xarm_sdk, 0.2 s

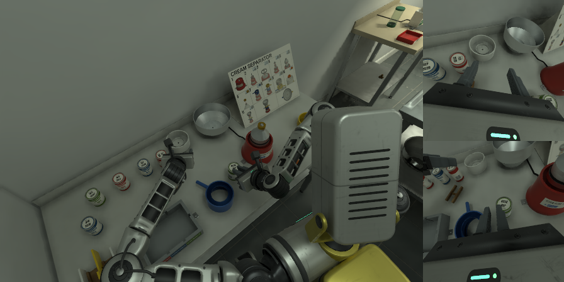R 386 55 144, 79 14 -60, 17 -98 0, 13. L 558 215 160, 74 -35 -57, -42 -91 0, 64. Base. Camera 22 306 873, 58 -24 -78, -45 -89 -6
right.set_servo_cartesian([386.3, 55.1, 144.0, -179.9, -53.0, 10.0])
right.set_gripper_position(103)
left.set_servo_cartesian([558.2, 214.6, 160.5, -179.6, -55.1, -25.4])
left.set_gripper_position(495)
base.move(0.0, 0.0, 0.0)

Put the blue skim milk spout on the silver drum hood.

right.set_servo_cartesian([368.5, 82.9, 133.3, -179.3, -51.5, 9.0])
left.set_servo_cartesian([556.8, 262.6, 170.5, -179.6, -55.1, -19.9])
left.set_gripper_position(186)
